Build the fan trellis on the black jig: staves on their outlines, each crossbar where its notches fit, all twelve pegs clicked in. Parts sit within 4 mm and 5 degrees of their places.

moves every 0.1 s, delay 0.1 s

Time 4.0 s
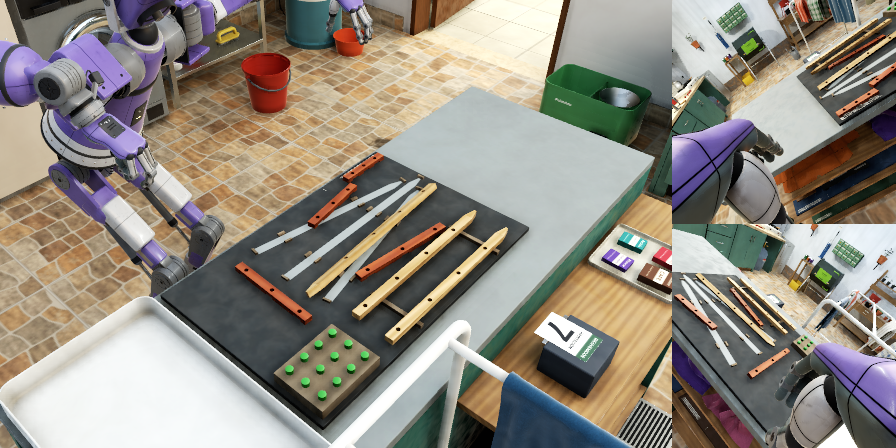C541 R406696503503600504591499458030t515524625i523569625m506570625r490540567e310651529 L507697670500600500421500561096t515512623i521394624m504394625r487393622e441684729

R509512490507503497500e504524478
R513515489508503496500e507528476
R516517489508503496500e511532474
R520520490509504497500e515535472
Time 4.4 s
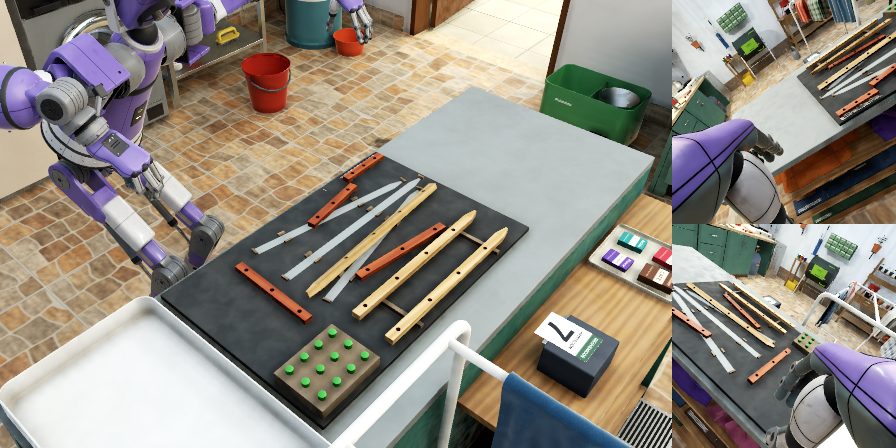C541 R411702499509598516589500454030t515524625i523569625m506570625r490540567e313663519 L507697670500600500421500561096t515512623i521394624m504394625r487393622e441685729

R525522493510504498500e521535471
R530525495510503499500e526537471
R535525498510502500500e533536472
R541526503509502501500e540535473
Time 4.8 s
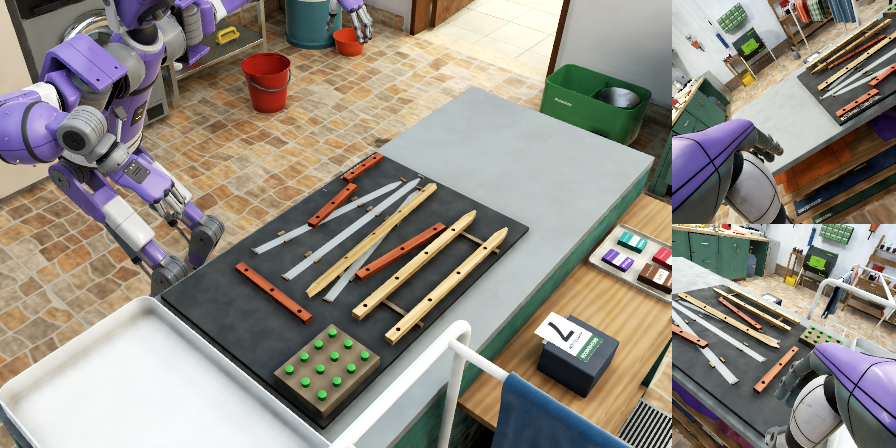C541 R422710498511595529587505451030t515524625i523569625m506570625r490540567e320674510 L507697670500600500421500561096t515512623i521394624m504394625r487393622e441684729

R546525508508501502500
R550524513506500503500
R553522519505500504500e554525484
R554519524502500504500e558515489
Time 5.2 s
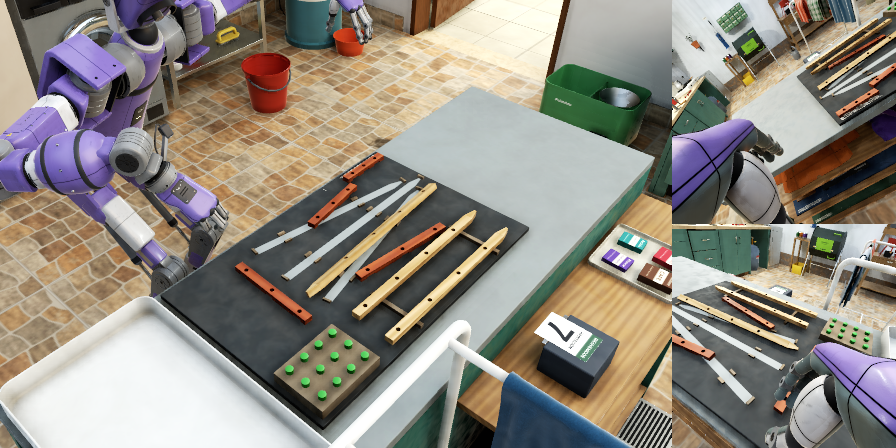C541 R441721503507592540586514451030t515524625i523569625m506570625r490540567e340689500 L507697670500600500421500561096t515512623i521394624m504394625r487393622e441685729

R554514527499500504500e560510494 Le500499500
R553511531498499505500e561507499
R552507534496499505500e561502504
R549504535493500504500e560498509
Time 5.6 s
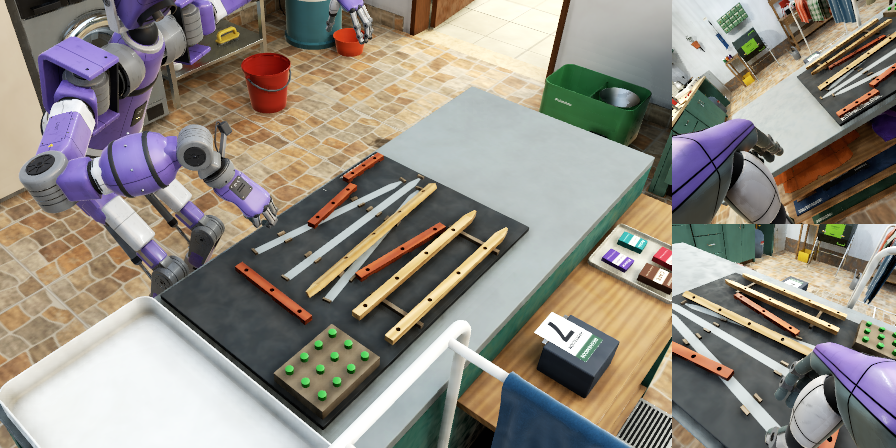C541 R466727517499592538585521452030t515524625i523569625m506570625r490540567e373694498 L507697670500600500421500561096t515512623i521394624m504394625r487393622e441685729

R547500537491500503500e560493514
R542498536490500502500e554489517
R538495535489500502500e550487520
R534492533489501500500e545487522
